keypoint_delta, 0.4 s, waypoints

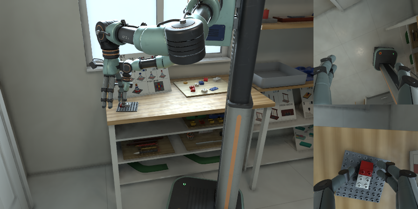R -222 678 1462, -21 98 1, -28 -8 96, 48, tips 0 -33 145, 12 32 146, -12 32 147. L -158 382 879, 0 100 0, 23 0 97, 126, tips 0 75 145, 12 -74 147, -12 -74 147. Base. Camera 717, 0 43 90, 100 1 0

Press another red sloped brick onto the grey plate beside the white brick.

R622460565540502491483501486t500494500i500506500m500505499 L501500500499500500499500500 B500500500
